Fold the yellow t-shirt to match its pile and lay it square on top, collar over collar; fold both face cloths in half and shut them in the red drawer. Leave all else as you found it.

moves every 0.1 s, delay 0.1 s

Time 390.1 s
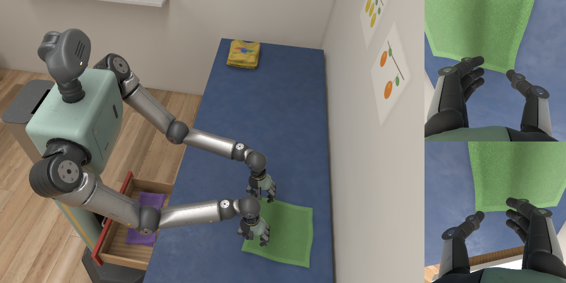C550 R547800379520598496596479483040t500471645i523528647m500528647r477528647e445759375 L557803427521598496404521516040t500530645i523472647m500472647r477472647e464751470

R499501500 L499501501
R500504500 L500504501
R501506501 L501507501
R501508501 L501508500
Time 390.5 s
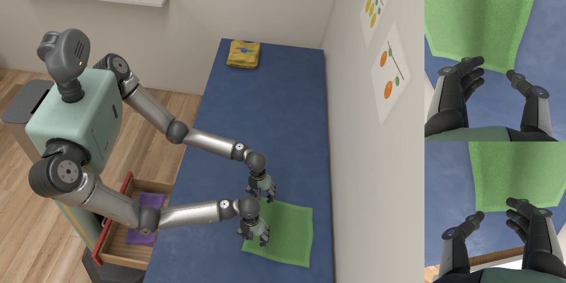C550 R547801379521598496596479483040t500471645i523528647m500528647r477528647e445759375 L557804428521598496404521516040t500530645i523472647m500472647r477472647e465751470

R501510501 L501509501
R501511501 L502511501
R501511501 L502512501501500500500
R502511500 L502511500
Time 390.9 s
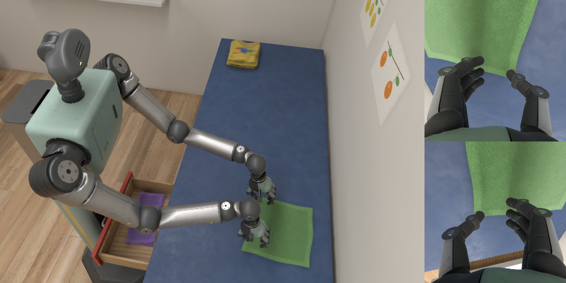C550 R548805380520598496596479483040t500471645i523528647m500528647r477528647e446759376 L558808428520598496404521516040t500530645i523472647m500472647r477472647e466750471

R501510500 L501510500
R501509500 L501509501
R500506501 L500507501
R500504501 L500504500
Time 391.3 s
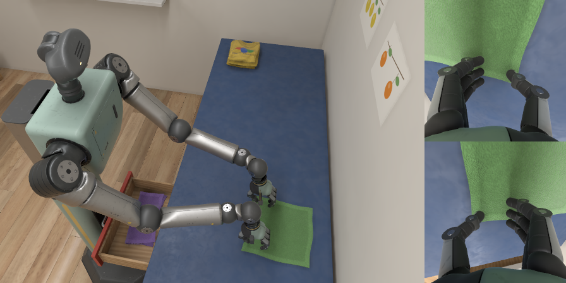C550 R549811380520598496596479483040t500471645i523528647m500528647r477528647e446758376 L559813428520598497403520516040t500530645i523472647m500472647r477472647e467748471

R500501500500499500500 L499501500
L499499500
R499499500
hold
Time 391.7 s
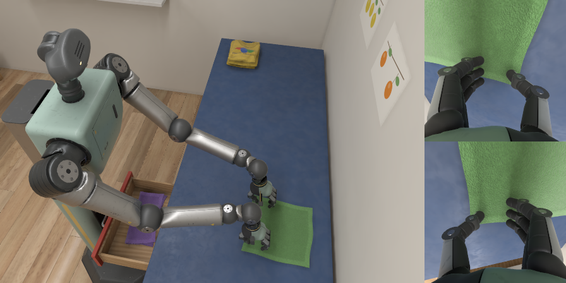C550 R550812380520598496597479484040t500471645i523528647m500528647r477528647e447758376 L559815428520598497403521516040t500530645i523472647m500472647r477472647e467748470

hold
hold
R499498500 L498498501
hold
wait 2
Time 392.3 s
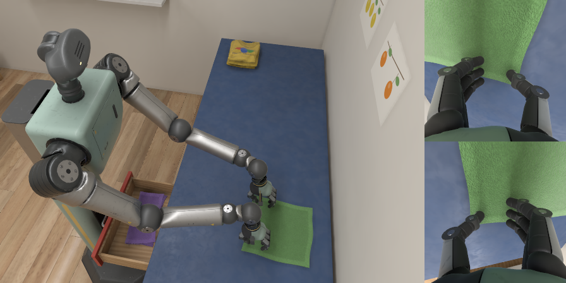C550 R550812380520598496597479484040t500471645i523528647m500528647r477528647e447758376 L559815428520598497403521516040t500530645i523472647m500472647r477472647e467748471

hold
R499501500 L499501500
R498502500 L499502500
R498503500 L498502500
R499502500 L498502500
R499502501 L498503501
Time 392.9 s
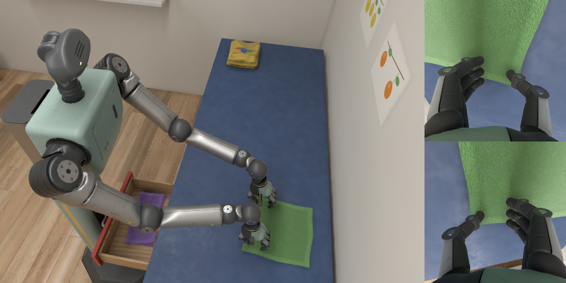C550 R550813380520598496597479484040t500471645i523528647m500528647r477528647e446758376 L559816428520598496403521516040t500530645i523472647m500472647r477472647e467748470

R499502501 L499503501
R499503500 L499503501
R499503500 L499502500
R499499500 L499499501
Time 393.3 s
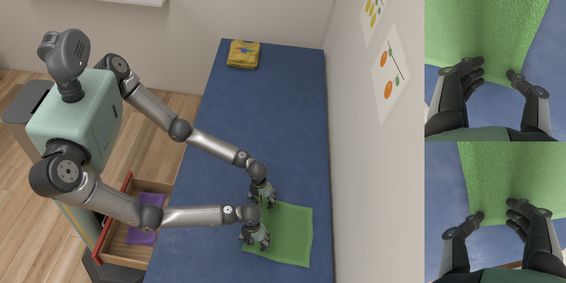C550 R550814380520598496597479484039t500471645i523528647m500528647r477528647e447758376 L559818428520598497403521516040t500530645i523472647m500472647r477472647e468748470

L499498501t500500501
hold
hold
hold
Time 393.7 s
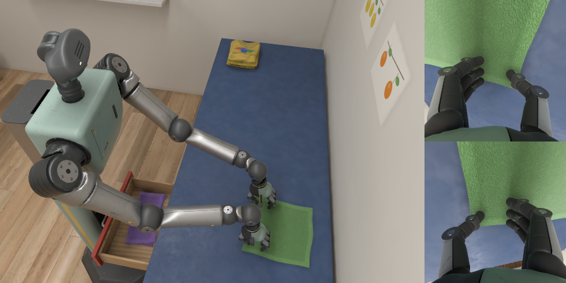C550 R550814380520598496597480484039t500471645i523528647m500528647r477528647e447758376 L559817428520598497403520516040t500530645i523472647m500472647r477472647e468748470

Lt500499500
hold
Rt500499501 L499500500
R499500500
hold
R498501501
R497501501 L497500501
R495501501 L495500501
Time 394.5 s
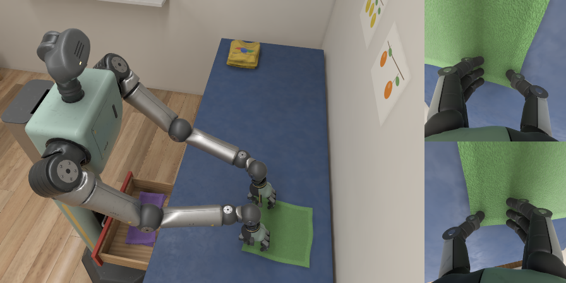C550 R550814380520598496597479484039t500471645i523528647m500528647r477528647e447758376 L559817428520598497403521516040t500529645i523472647m500472647r477472647e468748470

R492501501 L492501502t500501500
R489500502 L489500502
R486500503t500497500 L485500503
R485501503 L483500503t500503500
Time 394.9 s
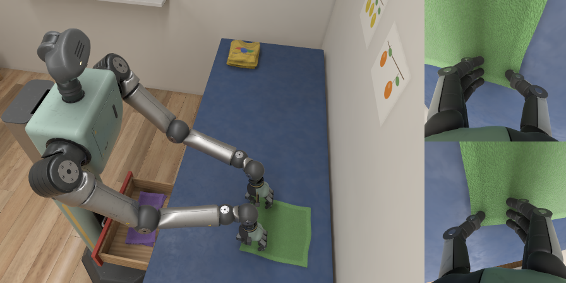C550 R547814380520598496597479484038t500472645i523528647m500528647r477528647e444760376 L556818428520598497403521516038t500528645i523472647m500472647r477472647e465751472

R484501503t500497500 L483500503
R484500503t500496501 L484501503t500503500
R484500503 L483501504t500503501
R483501503 L483501504
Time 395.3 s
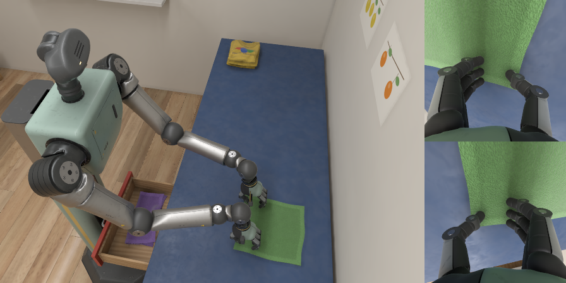C550 R540814381520598497597479484039t500471645i523528647m500528647r477528647e438764376 L549818429521598497404521516039t500528644i523472647m500472647r477472647e459757474

R484501503 L483500504t500504501
R484501503500501500500t500496500 L483500503
R483501502 L483501503t500504501
R484501502 L484501503
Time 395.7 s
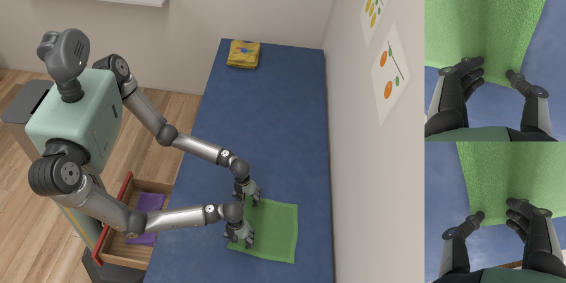C550 R534814382520598497596479484039t500471645i523528647m500528647r477528647e432767375 L542818430521598497404521516039t500529645i523472647m500472647r477472647e452762476

R484501503t500497501 L484501504t500504501
R484501504 L483501504
R483501504 L483501504
R484501503 L483501503
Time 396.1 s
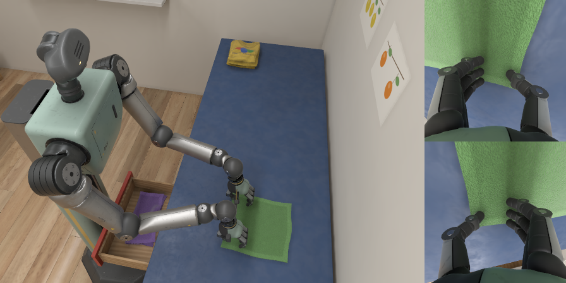C550 R527814383520598497596479484040t500470645i523528647m500528647r477528647e426770374 L535818431521598497404521516040t500529645i523472647m500472647r477472647e446766478

R484501502 L484501503t500504501
R484501503 L483501503
R484501503 L483501503
R483501503 L483501503
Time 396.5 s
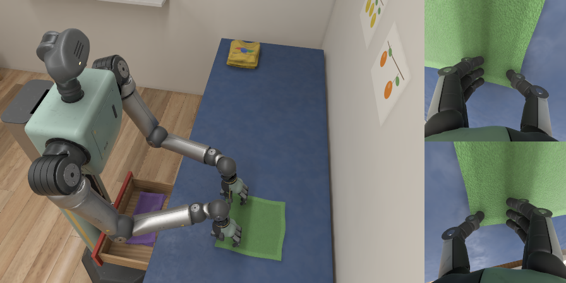C550 R521815384520598497596479484040t500471645i523528647m500528647r477528647e421772373 L528818432521598497404521516040t500529645i523472647m500472647r477472647e441769479

R484501503 L484501504
R484501503 L484501504
R484501503 L483501504
R483501503 L483501503
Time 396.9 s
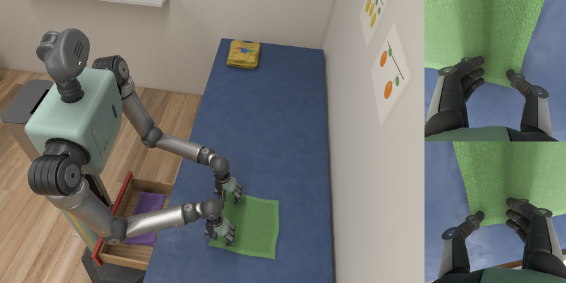C550 R514815385520598497596479484039t500471645i523528647m500528647r477528647e415774372 L522818433521598497404521516040t500530645i523472647m500472647r477472647e435772481

R483501503 L484501503
R484501503 L484501503
R484501503 L483501503
R484501503 L483501504
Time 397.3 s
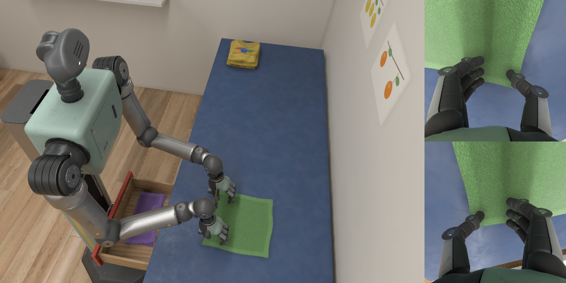C550 R508815386520598497596479484040t500471645i523528647m500528647r477528647e409775370 L515817434521598497404521516040t500530645i523472647m500472647r477472647e429774483

R484501503 L483501504t500503501
R484501503 L484501503
R485501503 L486501503
R488501502 L488501503
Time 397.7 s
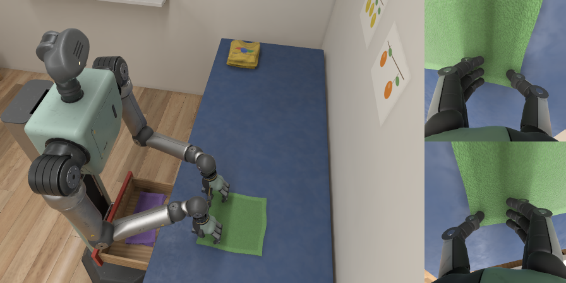C550 R502815387520598497596479484040t500471645i523528647m500528647r477528647e404776368 L508817435521598497404521516040t500530645i523472647m500472647r477472647e424775486

R491501502 L491501502
R493501502 L493501501
hold
L498501501t500503500
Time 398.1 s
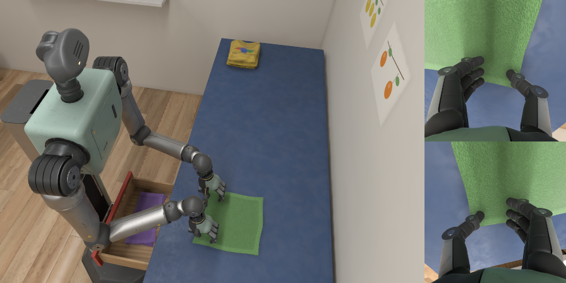C550 R498815388520598497597479484040t500471645i523528647m500528647r477528647e401777367 L505817436521598497404521516040t500530645i523472647m500472647r477472647e420776487

hold
hold
R498498500 L500498501
R499495500 L500496501
R500492500t500497501 L500492500499500500500
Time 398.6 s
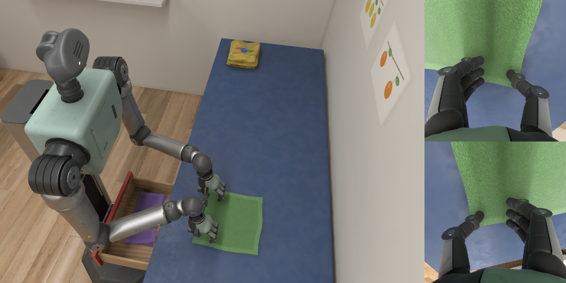C550 R498814387520598497597480484041t500469645i523528647m500528647r477528647e400777367 L505817436520598497404521516041t500531645i523472647m500472647r477472647e420776487

R501490500t500499500 L501490500499499501500t500500501
R502489500500500501500t500502500 L503489499t500498500
R505489499 L505490499501500502500
R510490498500500502500t500502499 L509491498501500503500
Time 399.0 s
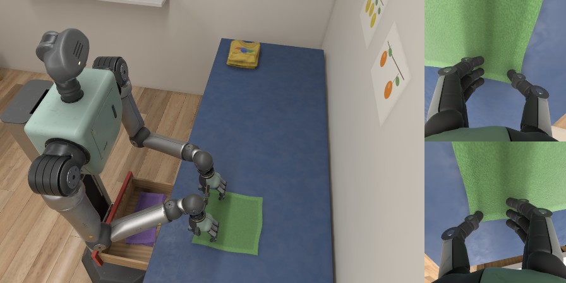C550 R499810387519598497597480484042t500469646i523528647m500528647r477528647e402776367 L506813436519598496403519515042t500531645i523472647m500472647r477472647e420776485

R515492497500500503500 L514492497501500504500
R520493497501500504500 L520493496501500504500
R523495496501500504500 L521494496501500504500
R522497496501500503500 L520496496501500504500
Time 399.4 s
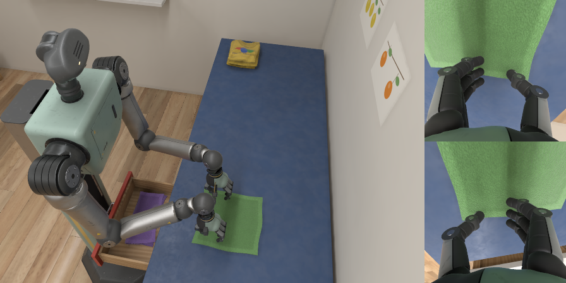C550 R507807386514599498598485484040t500470645i523528647m500528647r477528647e411775370 L513810435513599498402513516041t500530645i523472647m500472647r477472647e427773478

R520499496500500503500 L519499496501500504500
R518501497500500503500 L517501496501500504500
R517503496501500503500 L517503497500500503500
R516505497501500502500 L516505497500500503500
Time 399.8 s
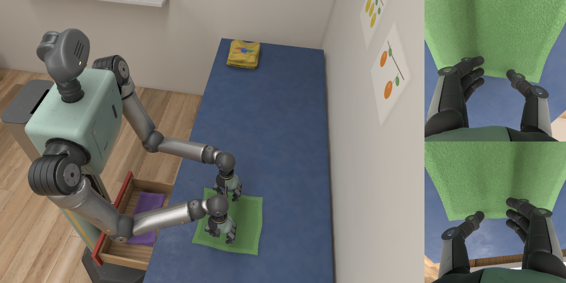C550 R516808384509600498598491483040t500470645i523528647m500528647r477528647e422772373 L521810433506600499401506516041t500530645i523472647m500472647r477472647e437769473

R514506498500500502500 L513506497501500503500
R510506498500500502500 L510505498501500502500
R506504499 L507504499500500501500
R503501500
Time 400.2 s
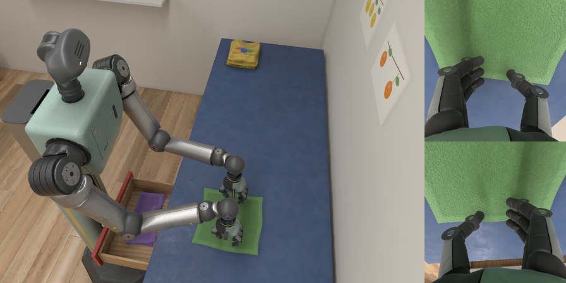C550 R522810383505600499598494483040t500470645i523528647m500528647r477528647e428769375 L527813432502600500401502516041t500530645i523472647m500472647r477472647e444765471

hold
hold
hold
hold
hold
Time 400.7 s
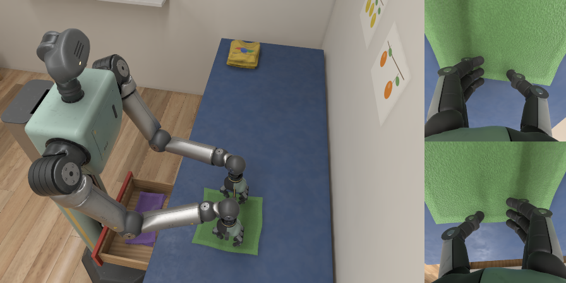C550 R522811383506600499598494484040t500470645i523528647m500528647r477528647e429769375 L527813432502600499401502516041t500530645i523472647m500472647r477472647e445765470

L500500501
hold
L500500500
hold
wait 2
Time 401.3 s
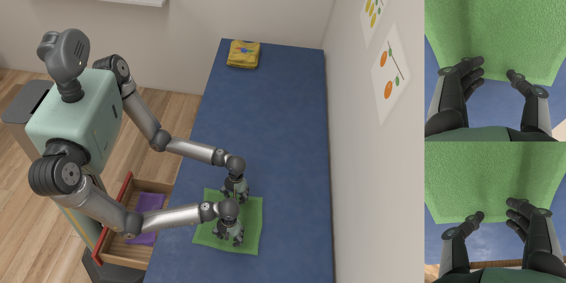C550 R522811383506600499598494484040t500470645i523528647m500528647r477528647e429769375 L528814432502600499401502516041t500530645i523472647m500472647r477472647e446765470

R499500500 L499500501
R499502500 L499501501
R498503500 L498503500
R498503501 L498503500
R499503501 L499503501
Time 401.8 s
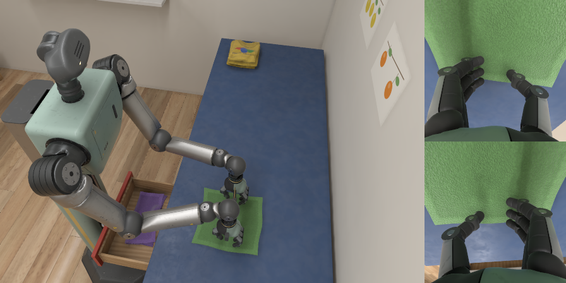C550 R522812383506600499598494484040t500470645i523528647m500528647r477528647e429769375 L528815432502600499401502516041t500530645i523472647m500472647r477472647e445765471

R499503500 L500503501
R499503500 L499503500
R499503500 L499503500500501500500
R499502501 L499503500
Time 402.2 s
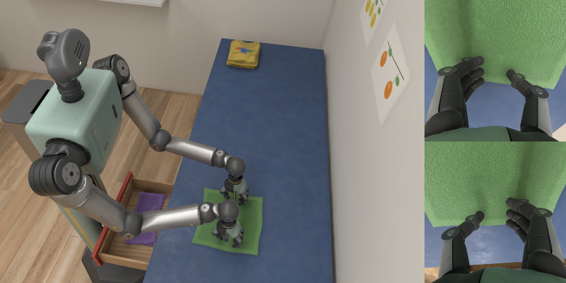C550 R522814383506600499598494484040t500470645i523528647m500528647r477528647e429769375 L528817432502600499401502516041t500530645i523472647m500472647r477472647e446765471

R498502501501500501500 L499502500
R498503500 L499502500
R499503500 L499503501
R499503500 L499503501
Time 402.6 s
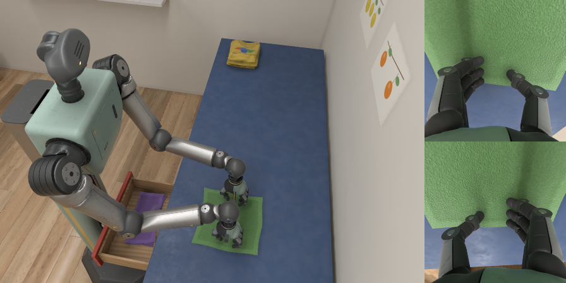C550 R522815383505600500599495483040t500470645i523528647m500528647r477528647e429769376 L528818432502600499401502517041t500530645i523472647m500472647r477472647e446765471

R498503500 L499503500
R498503500 L499504500
R499499500 L499499500t500499500
Rt500500501
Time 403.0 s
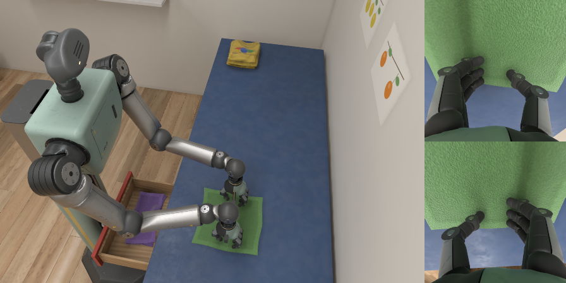C550 R521816383505600500598495483040t500471644i523528647m500528647r477528646e428769376 L527819432502600499401502517040t500530645i523472647m500472647r477472647e446765471

L500500500
Rt500500501
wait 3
R499501500
L499501501
R499502500500500501500 L499502501
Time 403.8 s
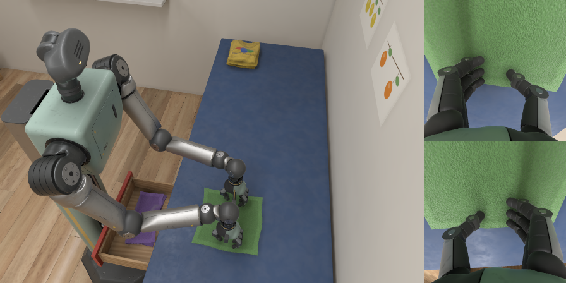C550 R522816383505600500599495483039t500471645i523528647m500528647r477528646e429769376 L528819432502600499401502517040t500530645i523472647m500472647r477472647e446765471

Rt500499500
R499502500500500501500
L499502500
hold
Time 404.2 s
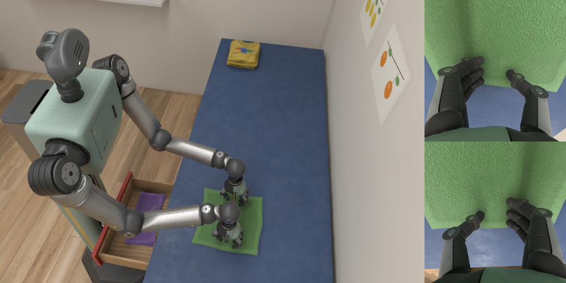C550 R522816383503600500599497483039t500471645i523528647m500528647r477528646e429769376 L528819432502600499401502517040t500529645i523472647m500472647r477472647e446765471

hold
R499503500
Lm500501500
Rt500499499 Li500501500r500501500
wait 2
Lt500499500
Rt500505500i500497500m500498500r500498500 Lt500494499i500503500m500503500r500503500
Rt500510498i500495499m500495499r500495499 Lt500489497i500505499m500505499r500505499
Rt500513497i500494499m500494499r500494499 Lt500487497i500506499m500506499r500507499
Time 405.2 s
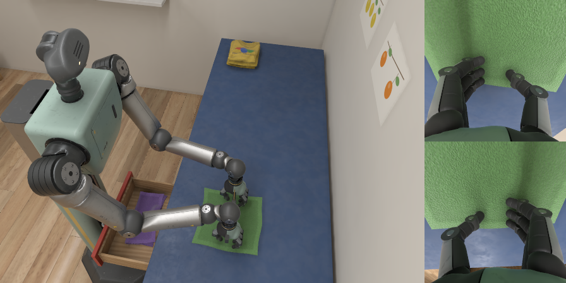C550 R522816383504600500599496483038t500472644i523527646m500527646r477527646e429769376 L527819432502600499401502517036t500527645i523473646m500474646r477473646e446765471

Rt500511497i500494499m500493499r500494499 L499502501t500488497i500507499m500507499r500507499
R498502501t500508498i500494499m500494499r500494499 Li500506499m500506499r500506499
Rt500505499i500495499m500495499
R498503501t500502501i500496500m500497500r500497500 L499502501t500500501i500502500m500502500r500502500
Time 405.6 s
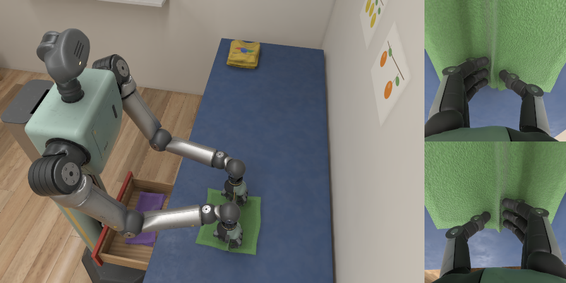C550 R522816383504600500599496483019t500483641i523520645m500520645r477520645e429769376 L528819432502600499401502517017t500515642i523480645m500480645r477480645e446765471

Rt500499502i500499501r500499501 Lt500502502
R498502500t500497502m500500501 Lt500503502i500500501m500500501r500500501
L498502501t500504502i500499501m500499501
Rt500497502m500500501r500500501
Rt500497502 L498503501r500499501
Rt500496502i500502501m500502501r500502501 Lt500504502i500498501m500498501r500498501
Rt500498501m500501501r500501501 Lt500505502i500500501m500500501r500500501
Rt500502500i500499500m500499500r500499500 Li500499501m500498501r500498501
Rt500506498i500497499m500497499r500497499 L499503501t500502502i500502501m500502501r500502501
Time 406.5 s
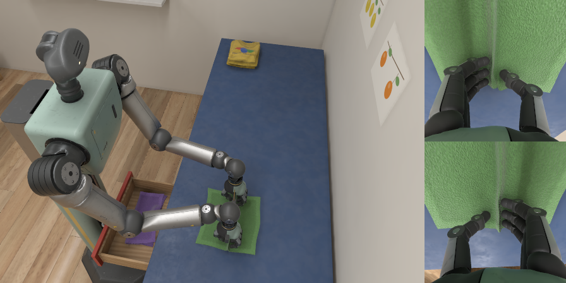C550 R522816383504600500599496483019t500482644i523519646m500519646r477519646e429769376 L528819432502600499401503517018t500517644i523481646m500481646r477481646e446765472

Rt500510497i500495499m500495499r500494499 Lt500499500i500501500m500501500r500501500
Rt500509497i500495499m500495499 L498502501t500494498i500503499m500503499r500503499
Ri500496499m500496499r500496499 Lt500489496i500506498m500505498r500505498
Rt500505498i500496499m500496499r500496499 Lm500505498r500505498
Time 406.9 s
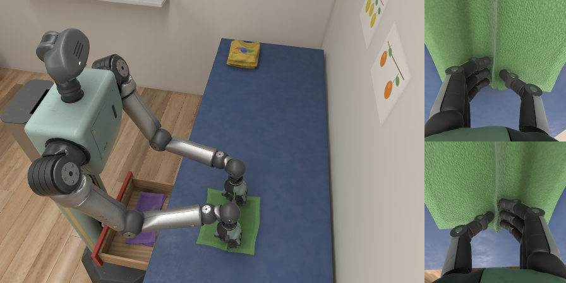C550 R522816383504600500599496483007t500490641i523515645m500515645r477514645e429769376 L528819432502600499401502517014t500515643i523483646m500483646r477483646e446765471

Rt500504499i500496500m500496500 Lt500492498m500505499r500504499
L498502501i500503500r500503500
Rm500497500r500498500 Lt500496499i500503499m500505499r500503500
R497503500t500504499i500497499m500496499r500497500 Li500503499r500503500
Lt500496499i500503499m500506499r500503500
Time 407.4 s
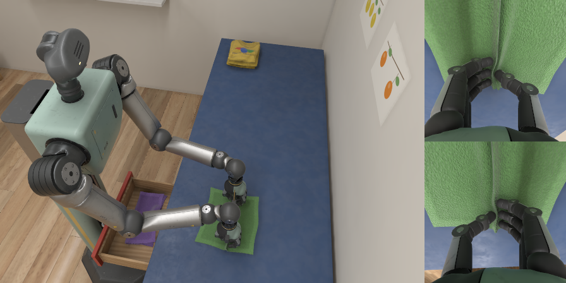C550 R522816383504600500599496483003t500492641i523512645m500513645r477512644e429769376 L528819432502600499401502517004t500507641i523488645m500485645r477487645e446765472

Ri500497500 L498503501
Rt500504499m500495499 Li500503500
Lt500496499r500503500
Rt500505498r500498500 Lm500506498r500503499
Ri500497499m500494499 Lt500495498i500503499m500507498
Rt500505498 L498503501r500503499
Li500503499
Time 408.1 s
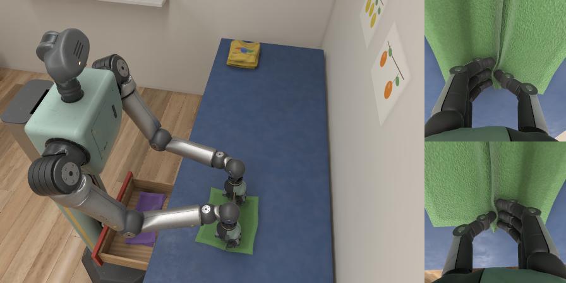C550 R522816383504600500599496483002t500493642i523510645m500513646r477508645e429769376 L528819432502600499401503517003t500507641i523490645m500486646r477490645e446765472

Ri500497499
Rr500498500 L498502501
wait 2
R498502500t500506498 L498501501501500500500
R498501500 L498500500
R498499500 L498498501
R498496500499499500500i500496499m500493498 L498495501
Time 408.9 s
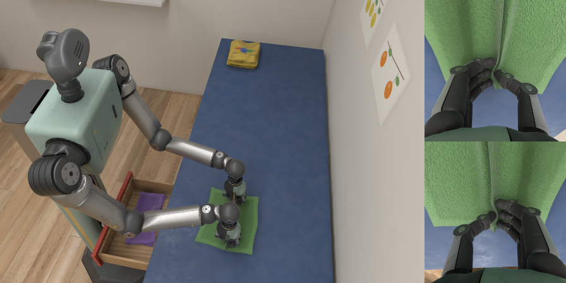C550 R522816383504600500599496483002t500493642i523510645m500513646r477508645e429769376 L528819432503600500401503517003t500507641i523490645m500486646r477490645e446765472

R498492500 L499491501500500499500
R498489500500500499500t500506497r500498499 L499489501m500507498
R499488500m500492498 L498488501500500499500
R499488500500500498500 L498488500500500499500
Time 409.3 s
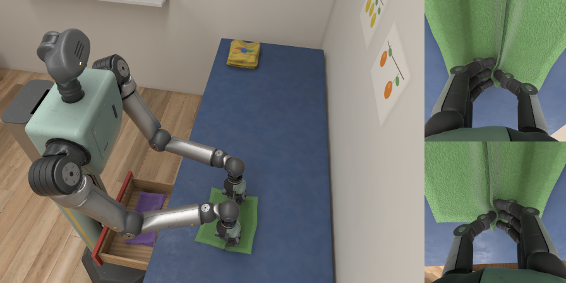C550 R521813383505600499599495484002t500493642i523508645m500513646r477507644e429769375 L528816432504600500401504517003t500507642i523491645m500486646r477491645e445765472

R499487500r500499500 L499487500499500498500r500502500
R498487500499500498500t500507497 L498487501499500498500t500494498
R499485501499500498500 L498486501500500498500
R498485501499500498500 L498485501500500498500i500503499
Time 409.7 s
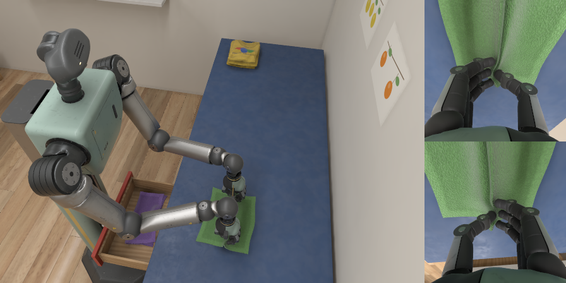C550 R521807383508600498598492484002t500493642i523508645m500513647r477506644e428769375 L527810432506600499402506517003t500507642i523491645m500486646r477492645e444766471

R499484500500500497500i500497499 L498484501500500497500m500508498
R498484500500500497500 L498484501499500497500
R498483500499500497500 L497483501499500497500r500502499
R498484500499500497500 L497484501499500497500t500493497
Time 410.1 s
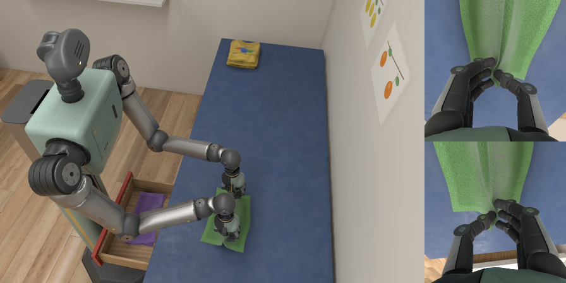C550 R521801384511599498598488484002t500493643i523508645m500513647r477506644e428770374 L527804432510599498402511517003t500507642i523491645m500486647r477492645e443767472

R498483500499500497500 L497483501500500497500m500508497
R497483501499500497500 L497483501500500497500i500503499
R496482501499500496500 L496482501499500496500
R495482501499500496500 L495482502499500496500
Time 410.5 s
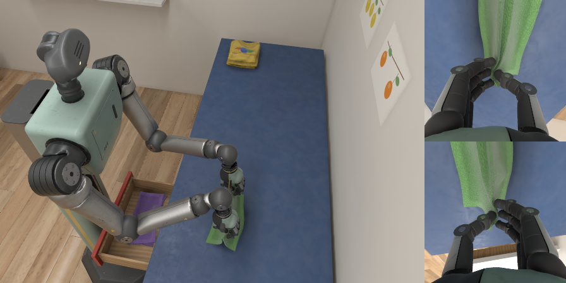C550 R520794384516599497597483484002t500493642i523508645m500513647r477506644e427770372 L526796432515599498403515517003t500506642i523492645m500486647r477493645e441767472

R494481501499500496500 L493481502499500496500m500509497
R493482501500500497500r500499500 L493481502499500497500
R492483501500500497500 L492483502500500497500
R492485501499500496500 L492485502500500496500
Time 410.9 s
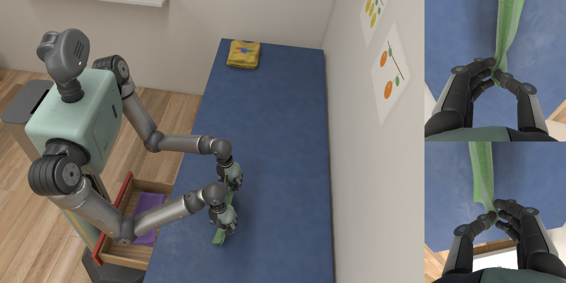C550 R518786384522597497596478484002t500493642i523508645m500513647r477506644e425770370 L524788432521598497404521516003t500506642i523492645m500486647r477493645e439768472

R491488502499500497500t500507497m500491497 L491489503499500496500
R490491502499500497500 L489491503499500497500
R487493502499500497500 L486493503499500498500
R483494503499500497500 L483495504500500497500
